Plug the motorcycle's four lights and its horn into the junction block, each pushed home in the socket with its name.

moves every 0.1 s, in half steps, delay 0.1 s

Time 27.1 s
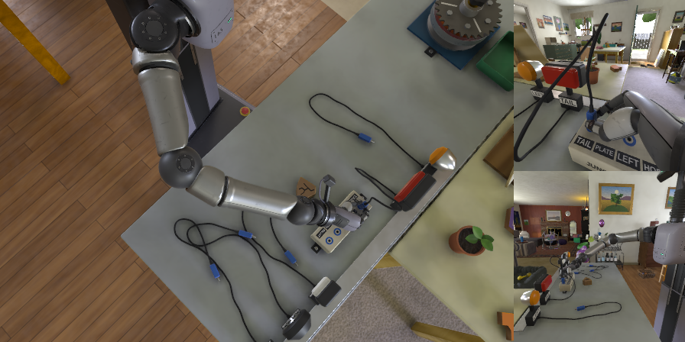C574 R569753293557564552570496428000t517532604i514551606m505538553r492536547e461700305

hold
hold
R500514508
R501502504
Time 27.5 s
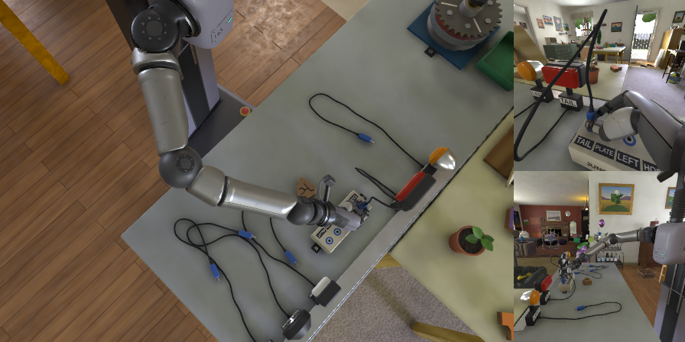C574 R569753293557564551570496428000t517532604i514551606m505538553r492536547e461700305

R501496501
R501492501
hold
hold
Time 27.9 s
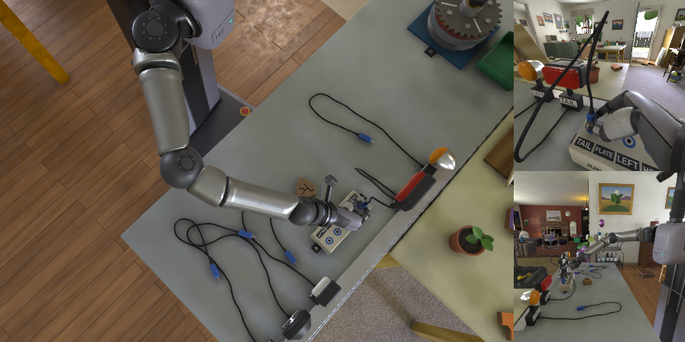C574 R569752293555565552570498429001t515531604i513551606m505538553r492536547e462698305

hold
Rt503527487
hold
Rt503528486i506471485
hold
hold
R497496503
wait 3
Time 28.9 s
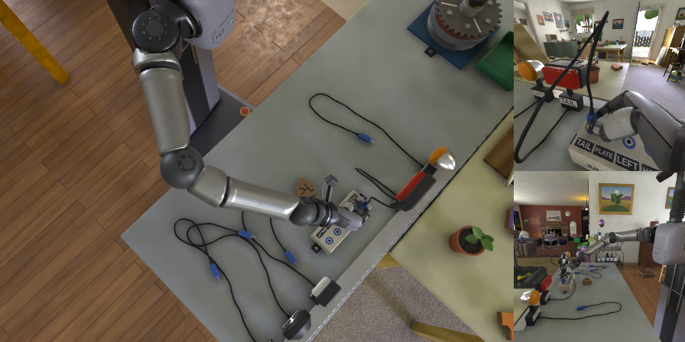C574 R569752293555565552570498429001t515530604i513550606m505538553r492536547e462697305

Rt502522490i504478490
R497498503t501508498i501492498
Rt500499500i500501500
R496494501t500498500i499502500
R489480494t500497500i499503500
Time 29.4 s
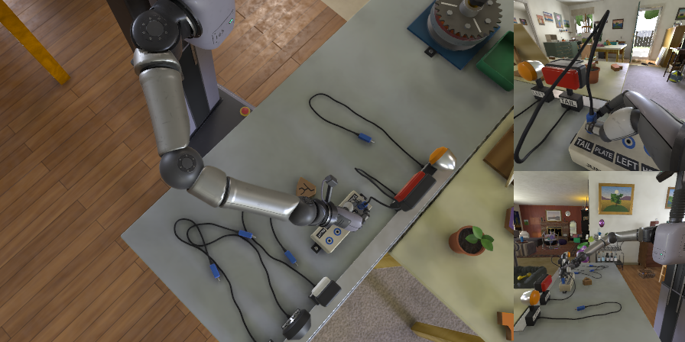C574 R569752293555565552570498429003t515529605i513552606m505538553r492536547e461697305

R482460487494496500500t500496499i500503499
R475444482482486501500t499488500i500510499m500498503r500499504
R472436482466476502500i500509499m500497504r500498505
R474440484450466503500t499492500i500506500m500500505r500498506
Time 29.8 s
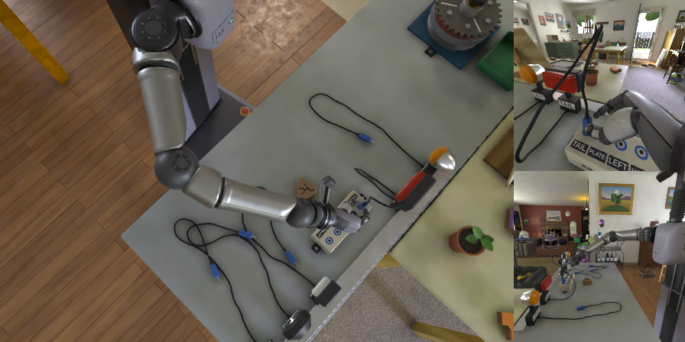C574 R566748291553567552572496431010t514524604i513556605m505538553r492536548e459694304

R472450485442460503500t499497500m500500505r500499505
R466464485438456504500m500500505
R458478479435456504500m500500504
R448494474435456504500m500500503
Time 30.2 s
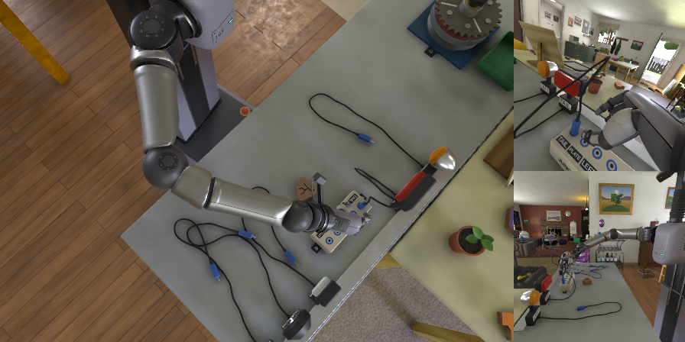C574 R560739287541583537586477455020t513516604i513562605m505536560r492534555e453690303

R439506470435456504500
R433514467435456504500r500499501
R429518465435456504500
R427520464435456504500
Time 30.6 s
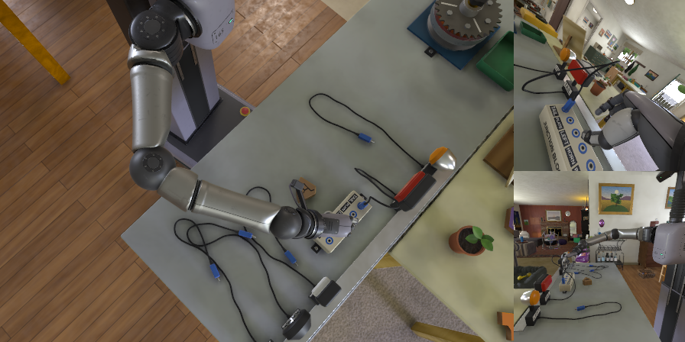C574 R552740282534593516593469483020t513516604i513562605m505536562r492534555e448690303

R426522462435456504500
R426522462435456504500
R426522462435456504500
R426524462435456504500
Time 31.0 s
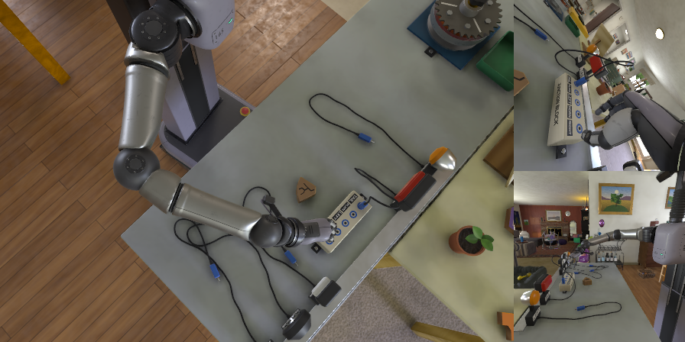C574 R540744275532594489594471519020t513516604i513562605m505536562r492533556e439692303

R427526464436456505500
R433536467438458504500
R441546470442462503500
R460558480453470503500
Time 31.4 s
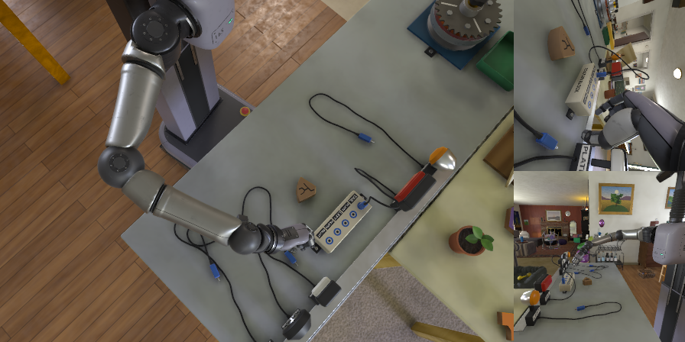C574 R528748267536586464586485549020t513516604i513562605m505536562r492533556e431693305

R478558491467478503500
R492548497480486502500
R499532501
hold
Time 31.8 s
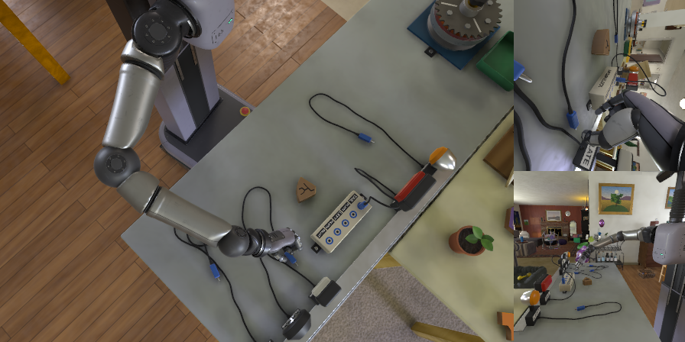C574 R523758264541577451577499564020t513516604i513562605m505536562r492533556e430696305

hold
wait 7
R501500501
hold
hold
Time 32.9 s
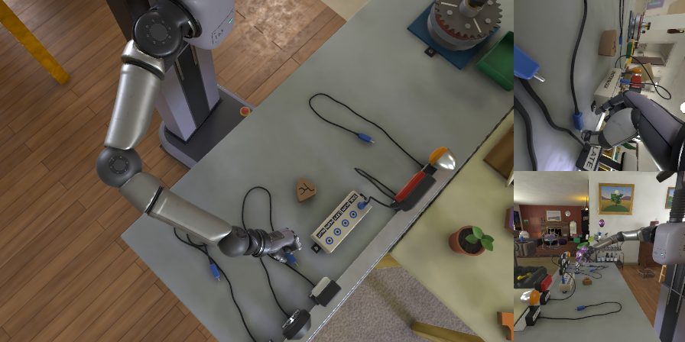C574 R523759264541577451577500564020t513516604i513562605m505536562r492533556e430697305

R501498501
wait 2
R500510500500502500500t500505500i500495500
R499522499499504501500
R499528499i500495500
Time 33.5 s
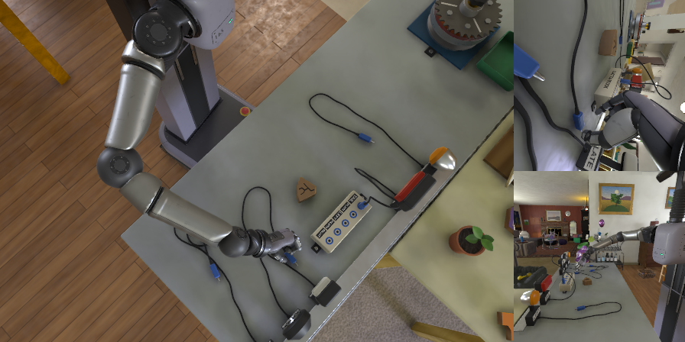C574 R523760264541577451577500564019t513517604i513562605m505536562r492533556e430697305

R500528500500504500500t499504500i500494500
R499522501t499503500i500495500
R501516501t499503500i500494500
Rt500504500i500494500
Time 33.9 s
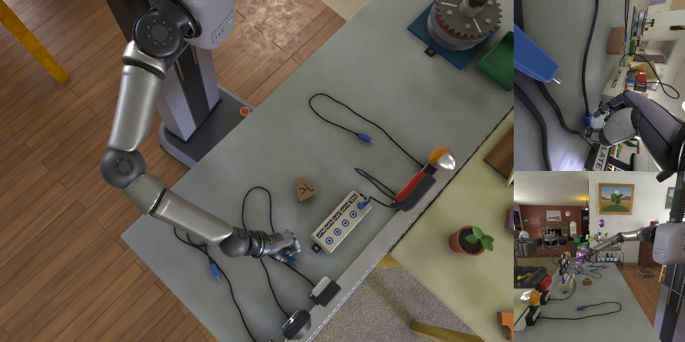C574 R523765264540577450578500562010t513522604i513555606m505536562r492533556e431699305

Rt500504500i500494500
R500500503t500504500i501494500
Rt501500500i500497500
Rt501505498i501493497m500500499r500500499
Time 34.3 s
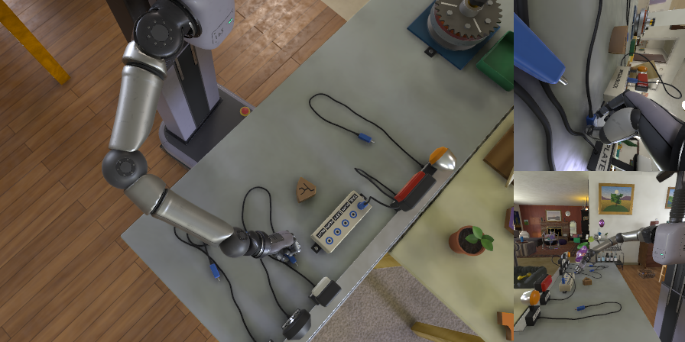C574 R523766264540577450578500562005t512525605i513549606m505536562r492533556e432699305

Rt501511496i502488495m500500497r500500497
Rt502515495i503486494
Rm500500497
R503488503503504500500t501514496i502487495m500500497r500500498
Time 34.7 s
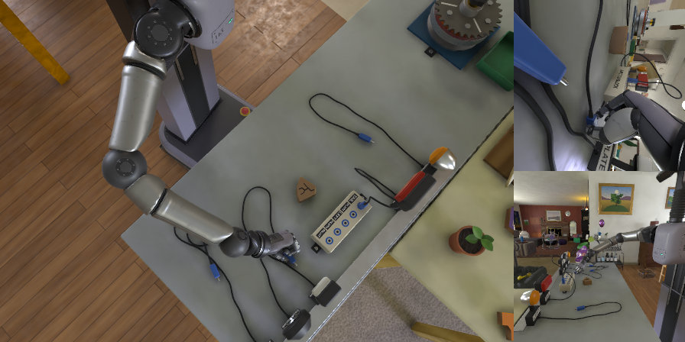C574 R523766264540577450578500562003t513526604i514548605m506536560r492533553e432699305

R507470504511508500500r500500498
R515444508524516499500m500500497r500500498
R525418512537524498500e502478496
R535410517547532497500m500500497r500500498e504474496
